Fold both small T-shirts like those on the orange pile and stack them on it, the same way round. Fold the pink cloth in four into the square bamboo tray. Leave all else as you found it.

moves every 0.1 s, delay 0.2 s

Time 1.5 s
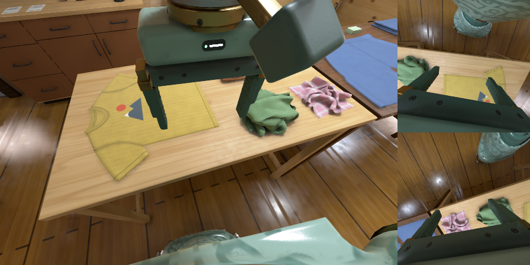C555 R609543299500600500402500481110e612479228 L501544287499600500402499481110e430483274 E489556

hold
L496501501500502500500
L489504503500505500494
L479508505500510500500
R499499499 L470511507500514500496
L465512509500516500500
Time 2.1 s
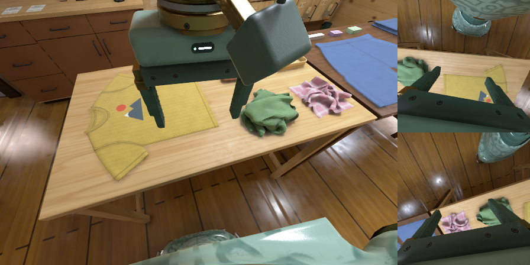C555 R609544300500600500402500481110e612479228 L498545288499600500401499485104e428484275 E489556

L464512509500517500495
L465513509500517500500
L465513510501517501496
L465513510501517501500
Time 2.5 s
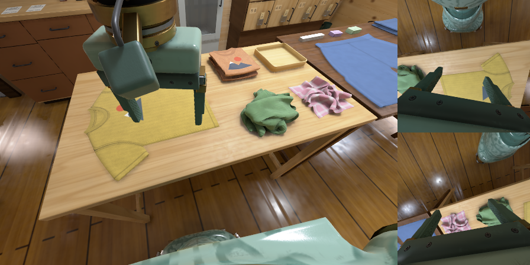C555 R609543299500600500402500481110e612479228 L484551292500600500400500509095e415492276 E489556

L465513509500517500496
L465513509500516500500
L464513509500516501496
L464513509500517501500e473527491
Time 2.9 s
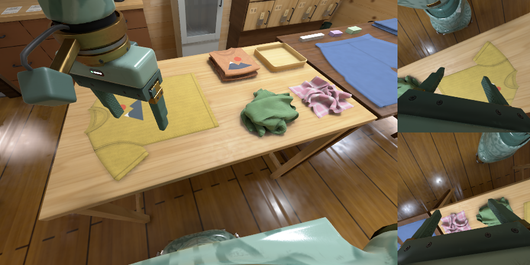C555 R609543299500600500402500481110e612479228 L469556296500600500406500533087e401502275 E489556

L465512509500517501496
L465513509500516501500
L465513509501516501496
L465513509501517500500
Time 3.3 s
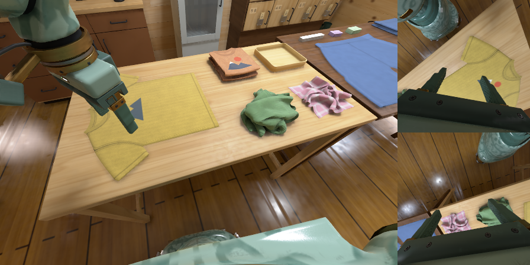C555 R609544299500600500402500481110e612479228 L455562300500600500416500555079e390513272 E489556

L465512509500517500495
L465513509500517501500
L465513510500517501496
L465513509500516500500
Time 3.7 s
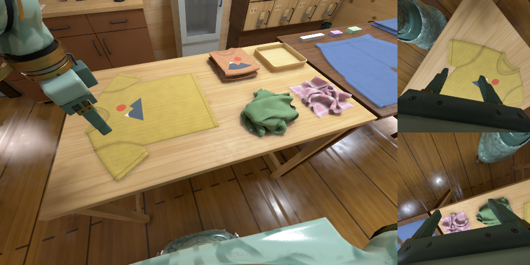C555 R609544299500600500402500481110e612479228 L440567303500600500432500573070e381522265 E489556

L464513509500516500496
L464513509501517501500
L465513509501517501500
L470511507500515500500
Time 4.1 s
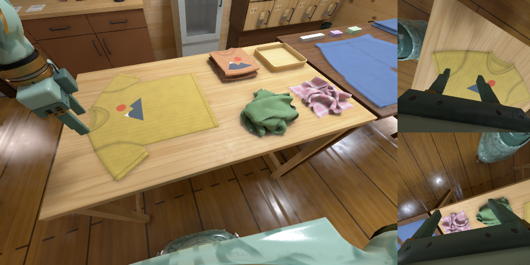C555 R609544299500600500402500481110e612479228 L425573307500600499452501588062e375531259 E489556

L477508506500511500500
L486505504501507501500
L494502501501503501497
L499500500500501500497
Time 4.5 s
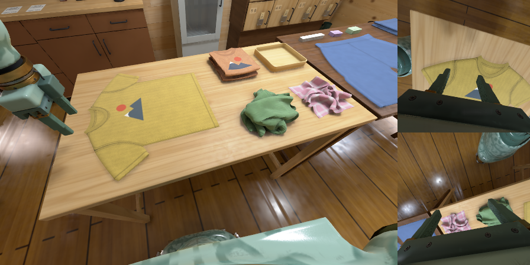C555 R609543299500600500402500481110e612479228 L414577310500600500469500595062e372536254 E489556

hold
hold
L500499499
hold
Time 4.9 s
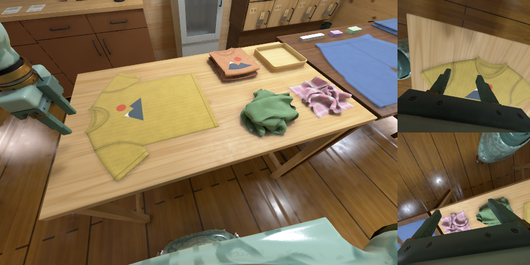C555 R609544299500600500402500481110e612479228 L413578311500600500471500596059e372537253 E489556

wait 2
R500500500
R498501502502500502500
R494503507505499506500
R490504512508499510500
R485505517511498514500
R479504522514497517500e521525497
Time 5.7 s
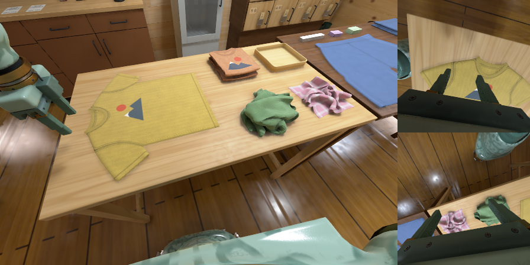C555 R607544301495600504402496481110e614480227 L413578311500600500471500596059e372537253 E489556

R473501528517497520500e523530499
R467496533519496523500e526537503
R461489537522495526500
R456480539524494528500
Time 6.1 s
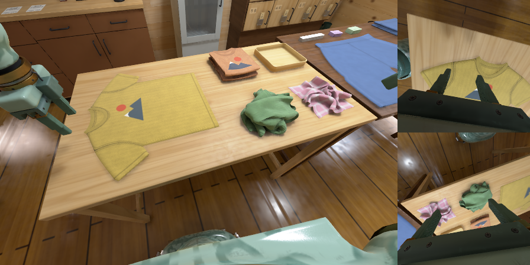C555 R598546312470592523407476474110e622490227 L413578311500600500471500596059e372537253 E489556

R452471539525494530500
R449464537524493529500e521553529
R448462533522491527500e515551540
R448468527518487522500e508545549
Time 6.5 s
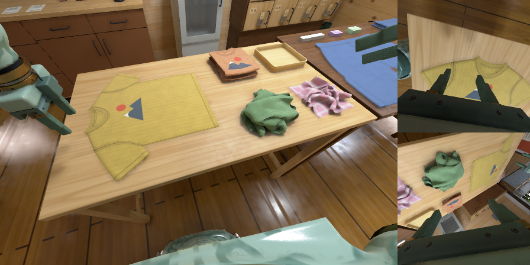C555 R579537328435561545424453454110e633509232 L413577310500600500471500596059e372537253 E489556

R447480520513484515500e501539555
R445496513509480507500e493534560
R444514507506477498500e486528564
R444530502504474489500e478519565 Le501504501
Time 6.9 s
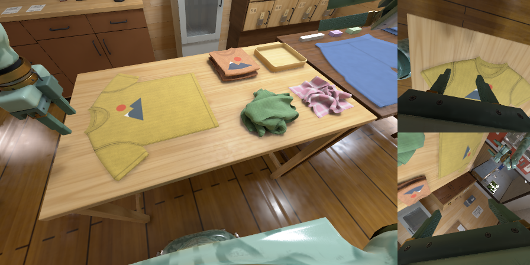C555 R557527338414531540450449431110e637528251 L413578310500600500471500596059e372537253 E489556

R446539498503472482500e471509564
R449543495504472477500e465502561
R454543493506472475500e460497557
R460539492508474473500e456491551
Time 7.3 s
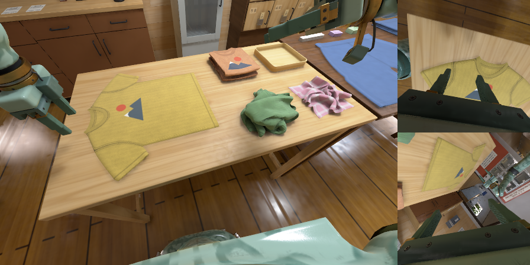C555 R534540339411546507472460413110e628537278 L413577310500600500471500596059e372538253 E489556

R467535494509475472500e454485545
R473530497510477472500e453481538
R480526500512479472500e453480532
R485520503513481474500e455478525
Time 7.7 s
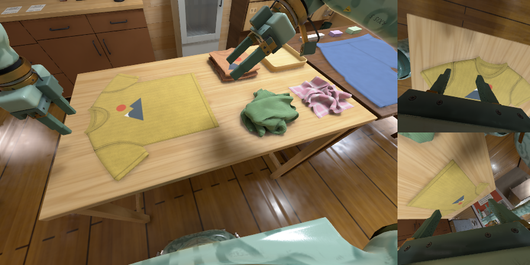C555 R518556337437576485496477403110e610534300 L413578310500600500471500596059e372538253 E489556

R490514505512484476500
R494509507512486478500
R496505508511488480500
R497502507509490483500
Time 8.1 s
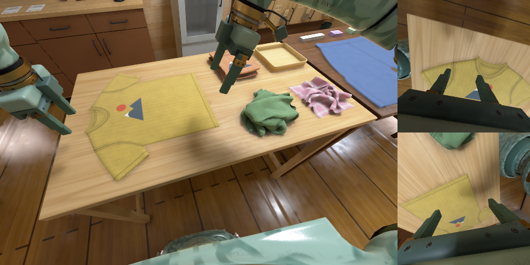C555 R513564339473596487516491402110e592525310 L413578311500600500471500596059e372538253 E489556

R498499506508493487500
R499499505506495491500
R500499503504497495500
hold
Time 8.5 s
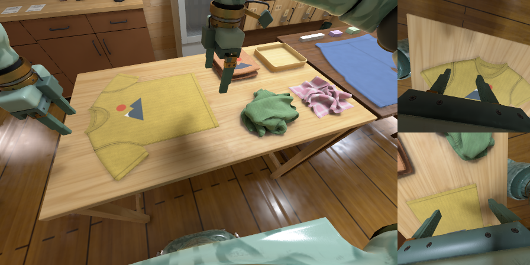C555 R512564342497600498528499404110e580519314 L413578310500600500471500596059e372538253 E489556

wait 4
R500499499
hold
hold
R499506500500500499492 L501501501
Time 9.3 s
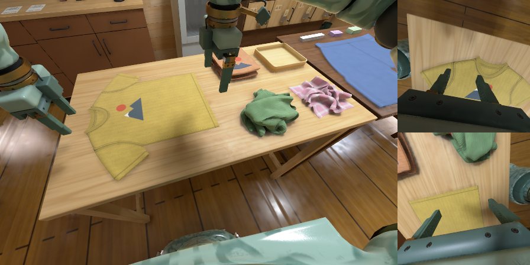C555 R511564342499600500529500404110e578518314 L413578310500600500471500596059e372538253 E489556

R498514501500500499476 L502502503500499500497
R497524502 L503506505
R497530503500500500484 L503510506
R497534503 L503515505
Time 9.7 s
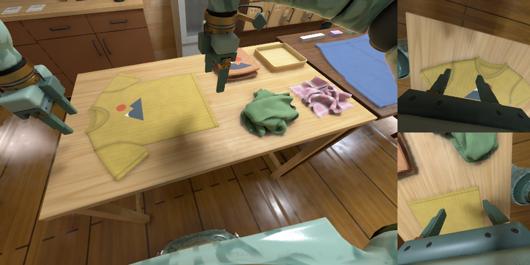C555 R511568343501600500529500404086e578519314 L413578311500600500470500595056e372538254 E489556

R496534503500499500484 L502517504500499500496
R497534502 L501519503
R499534501 L501522503
R500534500 L501526501
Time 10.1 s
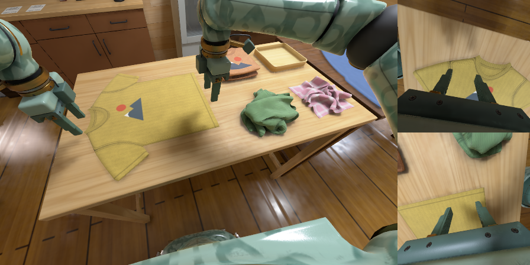C555 R509582344501600500530499405054e576528316 L414585314500600499469501595052e373541255 E489556

R500532500 L501528500
R500526499 L500526499
R500519499 L500520499
R501510499 L500511499
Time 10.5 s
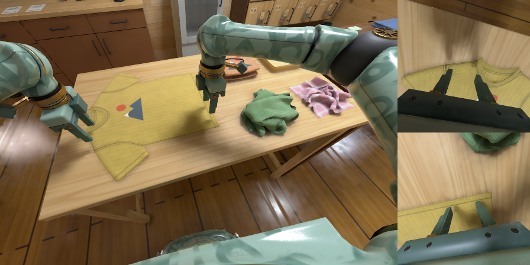C555 R509596345501600499530499405054e576537317 L415596314500600499470501595052e374547255 E489556

hold
hold
hold
hold
hold
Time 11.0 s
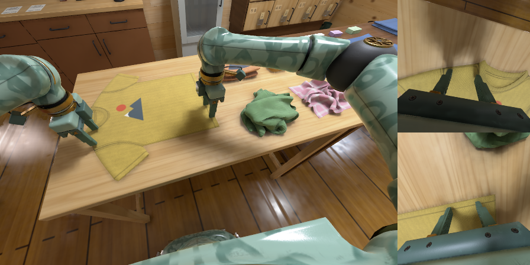C555 R509600344501600500531499405054e576540316 L415600314500600500470500595052e374550255 E489556

hold
L500499499
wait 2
R500502500 L500501499
R500504500 L500503500
R500505499 L501505500
R500505499 L501505500
R500505500500500500497 L500505499
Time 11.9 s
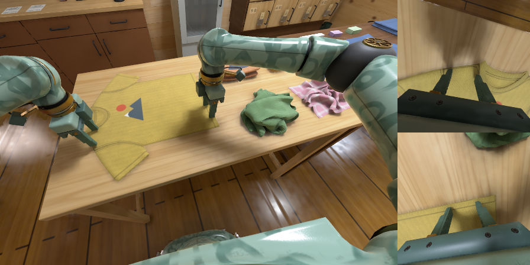C555 R509601345501600500531499405054e576541316 L415601314500600500470500595052e374551254 E489556

R500505500 L500505499
R500505499500500500500
hold
hold
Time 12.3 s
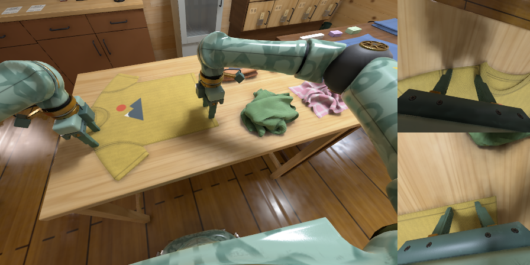C555 R509602345501600500531500405051e576542317 L415603314500600500470500595052e374552255 E489556

hold
hold
R500504499500500500490 L500502499500499500490
R500504499500500500490 L500502499500499500490
R501504499499500500503 L500502500500500500497
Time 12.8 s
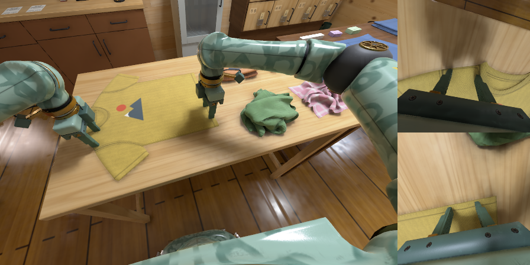C555 R509602345501600500531500405049e575542317 L415603314500600500469500595052e374552255 E489556

L500502500499500500503
R501504500500500500490 L500502500499500500492
R501504500500500500490 L500502499500500500490
hold
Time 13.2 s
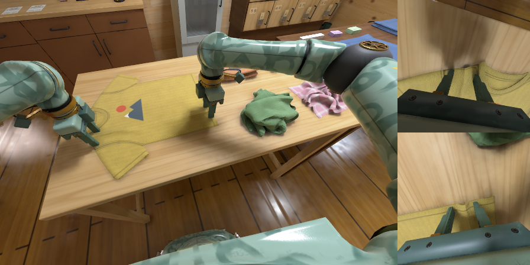C555 R509602345501600500531500405044e576542317 L415603314500600500469500595045e374552255 E489556

R500504499499500500504 L500502499500500500503
hold
R500504499500500500490 L500502500499500500496
R500504499500500500490
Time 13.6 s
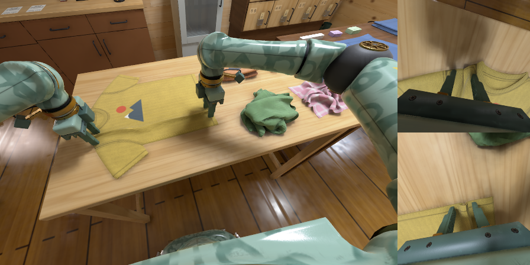C555 R509602345501600500531500405038e576542317 L415603314500600501469499595038e374552254 E489556

hold
R501504500499501500503
L500502500500500500490
hold
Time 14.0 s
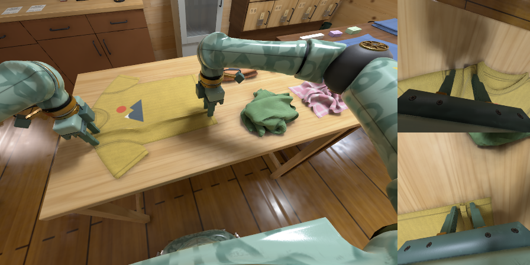C555 R509602345501600500531500405031e576542317 L415603314500600500469500595038e374552255 E489556

R501504499500500500490 L500502499500500500496
R501504499500500500490
R500503499500500500503
hold
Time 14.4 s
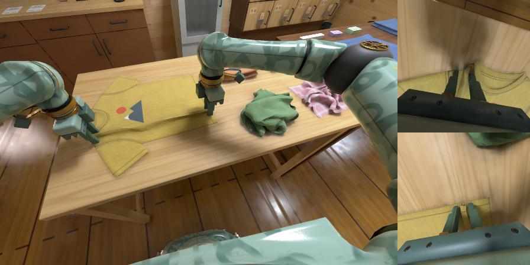C555 R509602345501600500530500405022e576542317 L415603314500600501469499595025e374552254 E489556

R500503500499500500490 L500502499499500500492
R500503500499500500490
R500503499500500500497
R501503499500500500504
